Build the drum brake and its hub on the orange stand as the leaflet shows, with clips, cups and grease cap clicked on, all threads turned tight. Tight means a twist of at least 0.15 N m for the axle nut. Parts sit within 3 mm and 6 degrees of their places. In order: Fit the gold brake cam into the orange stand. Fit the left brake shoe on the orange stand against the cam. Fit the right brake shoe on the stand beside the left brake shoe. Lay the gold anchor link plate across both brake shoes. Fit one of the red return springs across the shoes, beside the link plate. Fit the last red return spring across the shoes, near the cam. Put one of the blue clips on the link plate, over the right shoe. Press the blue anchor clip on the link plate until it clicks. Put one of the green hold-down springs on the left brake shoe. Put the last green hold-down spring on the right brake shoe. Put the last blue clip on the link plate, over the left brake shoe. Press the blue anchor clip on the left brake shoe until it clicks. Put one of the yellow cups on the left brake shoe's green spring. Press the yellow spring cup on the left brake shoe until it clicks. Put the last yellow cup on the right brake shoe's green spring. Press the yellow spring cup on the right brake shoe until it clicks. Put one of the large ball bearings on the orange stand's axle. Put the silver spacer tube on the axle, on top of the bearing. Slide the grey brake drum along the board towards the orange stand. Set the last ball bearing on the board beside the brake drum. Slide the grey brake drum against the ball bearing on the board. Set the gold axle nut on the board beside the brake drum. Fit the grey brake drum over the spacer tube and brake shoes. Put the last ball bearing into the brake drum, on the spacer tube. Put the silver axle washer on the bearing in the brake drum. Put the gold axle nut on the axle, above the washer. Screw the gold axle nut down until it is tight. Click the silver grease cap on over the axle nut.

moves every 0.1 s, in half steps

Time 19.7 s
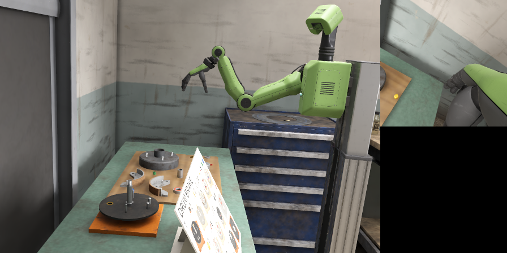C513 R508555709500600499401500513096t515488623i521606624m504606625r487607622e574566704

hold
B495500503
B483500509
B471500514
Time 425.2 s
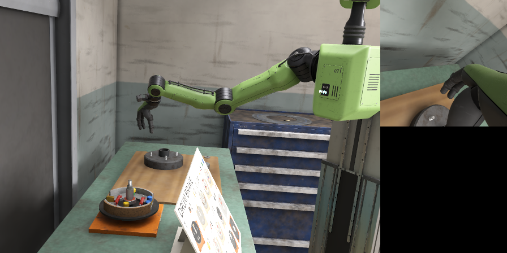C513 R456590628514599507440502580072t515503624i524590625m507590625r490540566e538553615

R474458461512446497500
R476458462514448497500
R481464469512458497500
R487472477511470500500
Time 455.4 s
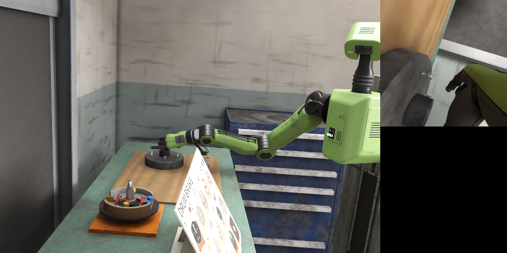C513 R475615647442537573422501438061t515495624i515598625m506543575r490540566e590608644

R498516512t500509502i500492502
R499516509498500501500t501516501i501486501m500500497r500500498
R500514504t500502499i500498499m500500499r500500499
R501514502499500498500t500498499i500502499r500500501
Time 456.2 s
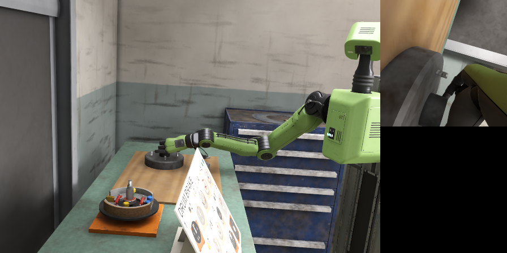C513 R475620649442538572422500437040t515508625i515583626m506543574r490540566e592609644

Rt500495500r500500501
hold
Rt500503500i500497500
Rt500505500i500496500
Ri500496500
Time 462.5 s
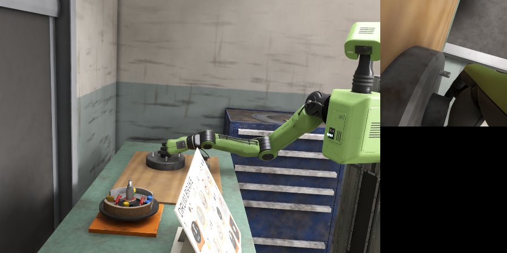C513 R476621647440538570424499435030t512510624i515566626m506545563r490543555e593609645

Rt500498500i500504500
Rt502493500i500516500m500501503r500498504
Rt503484500i500523500m500498507r500497506
R500498500t503485500i500520499m500498508r500498508
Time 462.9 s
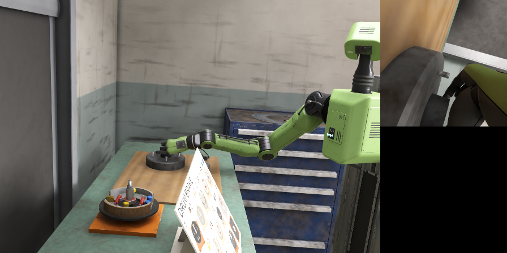C513 R475621647439538570424498435041t513505624i515578626m506545565r490542558e593609645

Rt501495500m500499507
R502502495499500498500t500504500r500500504
R506504489499502496500t500507500i500501500m500501502
R506506487499502496500m500500501
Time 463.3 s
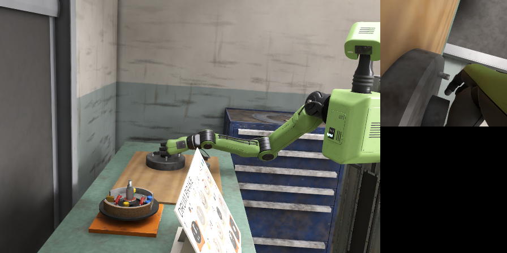C513 R476621646441539570423499436054t515499624i515593625m506543573r490540565e593610644

R505506490499500496500t500502500m500500501r500500501
R503506492
R504506494499500498500
R503504497
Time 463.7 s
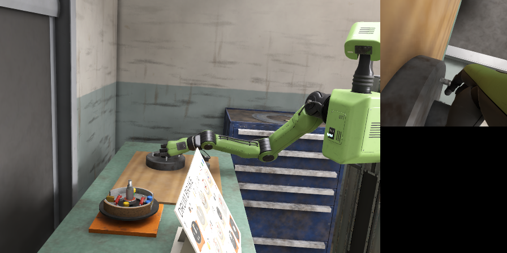C513 R477622644441541570423500436053t515501624i515593625m506543574r490540566e593611643

hold
hold
Rt500507500i500494500
hold
Rt500506500i500495500
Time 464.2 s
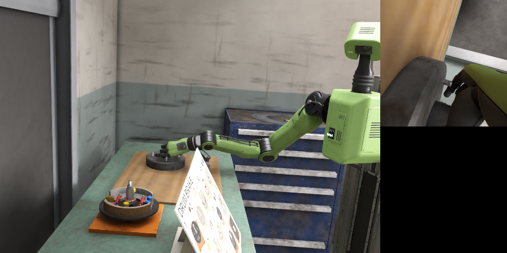C513 R477623644442541570423500436046t515505624i515588625m506543574r490540566e593611643

Rt500500501i500494500
R499500498i500494500
Ri500495500
Rt500499500i500495500
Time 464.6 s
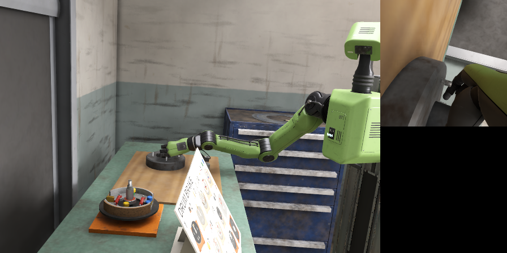C513 R477623644442541570423500436044t515503625i515581625m506543574r490540566e593611643

Rt500498499i500495500
Ri500495500
Ri500495500
Ri500495500
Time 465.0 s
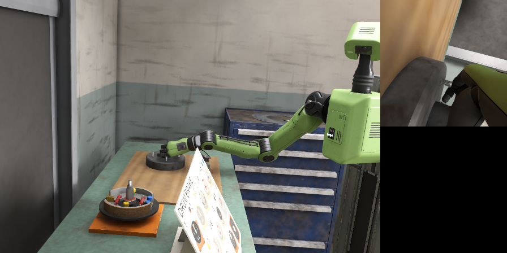C513 R477623644442541570423500436043t515501624i515575625m506543574r490540566e593611643

Ri500495500
Ri500495500
Ri500495500
Ri500495500
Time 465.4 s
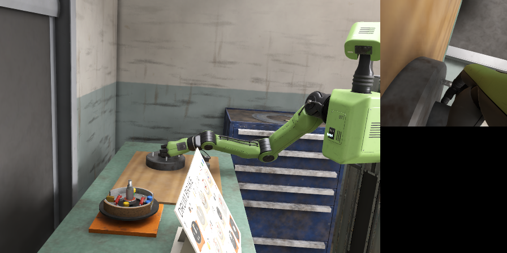C513 R477623644442541570423500436040t515501624i515569625m506543574r490540566e593611643

Ri500495500
Ri500495500
Ri500495500
Rt501503501i500499500
Rt501513501i501491497m500500499r500500499
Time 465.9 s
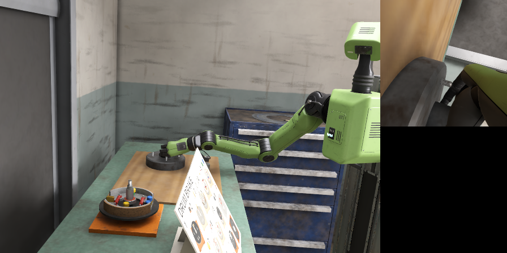C513 R477623644442541570423500436037t515502624i515565626m506543574r490540566e593611643

Rt501526499i503479492m500500497r500500497
Rt502539494i506468485
Rt503541492i507466482m500500497r500500497
Rt503541492i507464482m500500497r500500497
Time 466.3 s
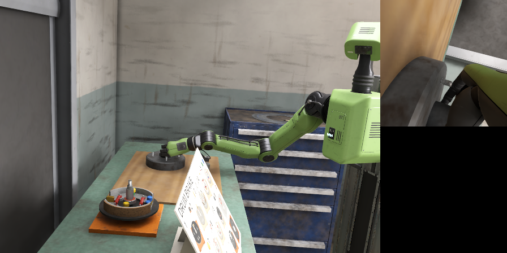C513 R477623644442541570423500436033t515506625i515563625m506544571r490541563e593611643

Rm500500497
Rm500500497r500500497
Rm500500497
Rm500500497r500501497
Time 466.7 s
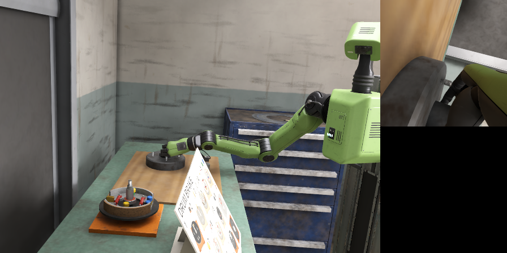C513 R477623644442541570423500436032t515506625i516564625m507544567r490541559e593611643

hold
Rm500500497r500501498
hold
hold
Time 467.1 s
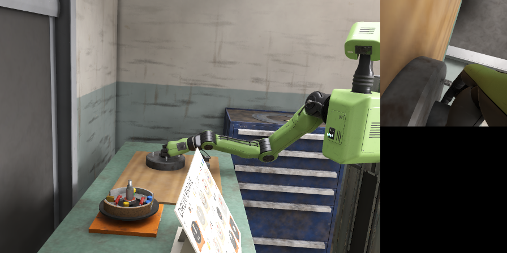C513 R477623644442541570423500436032t515506625i516564625m507544563r490542557e593611643

Rm500501499r500501499
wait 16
R501498497501500497500
R501496497501502497500
R501494497
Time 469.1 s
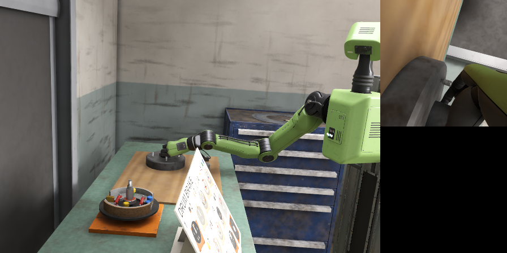C513 R477623644443541571423501437033t516507625i516564625m507545563r490543556e593611643

R501494497502500499500
R501492497
R503492497502502499500
R503490497
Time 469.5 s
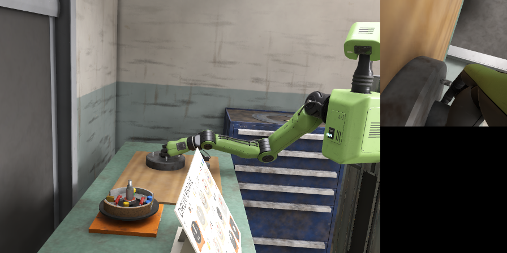C513 R477623644443541571423502437033t516507625i516564625m507545563r490543556e593611642

R503490497502502499500
hold
R503490497502500499500
R503488497
Rt499540491
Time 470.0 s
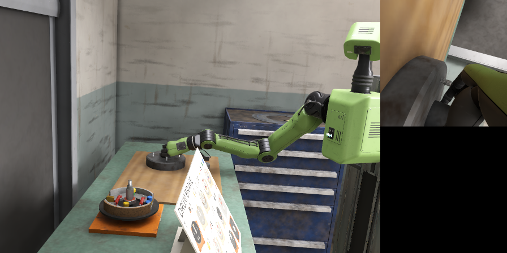C513 R477622644444541572422503437033t517507625i516564625m507545563r490543556e593611642

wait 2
R501488497
hold
R501486497
hold
R503486497
R503486497
R503486497502502499500
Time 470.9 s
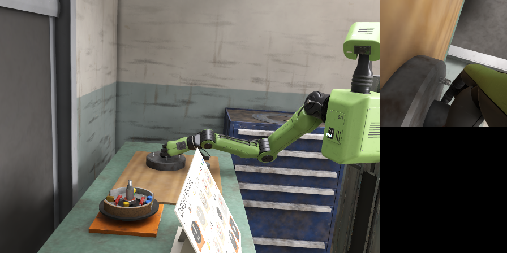C513 R477622644444541572422503437033t519507625i516564625m507545563r490543556e593611642

R503486497t496539492i506464482
hold
R503486497
hold
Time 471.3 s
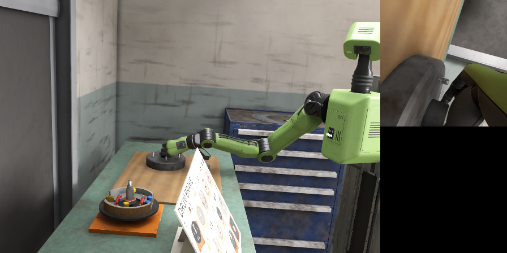C513 R477621644444541572422504438033t519507625i516564625m507545563r490543556e592611642

hold
Rt494539492
R505490496
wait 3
Rt493539492
hold
hold
R503492497501500502500
R501492497499500503500
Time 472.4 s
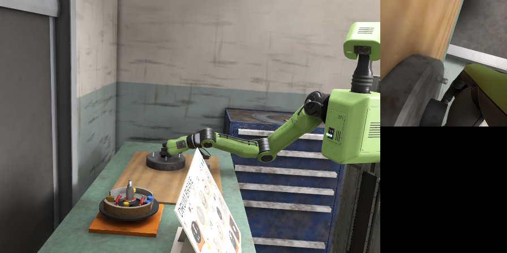C513 R477621644444541572422504438033t518507625i516564625m507545563r490543556e592610642

R501496497499500503500t493539492
R503498497496500501500
R503500497493504498500
R501500497491510495500
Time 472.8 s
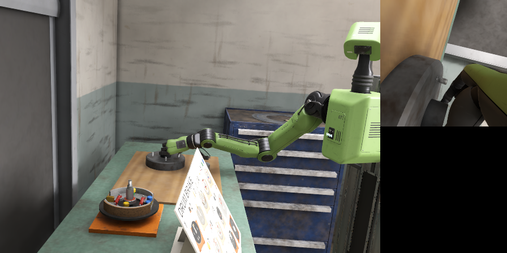C513 R477621644444543571421500439033t516507624i516564625m507545563r490543556e592610642

R501500497490514491500
R499500498489516489500
R499500498487516490500
R498500501487518490500
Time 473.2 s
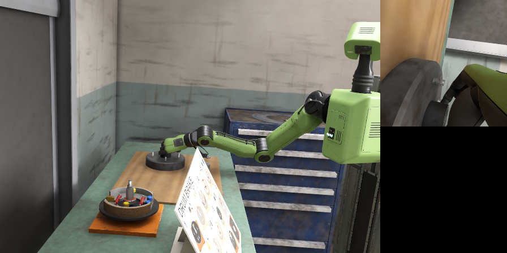C513 R477621644454552572415499447033t512506624i515563625m507545563r490543556e588610638

R499500503487518490500
R500500504489516489500
R500500504492512490500t502540492
R501500504493510494500
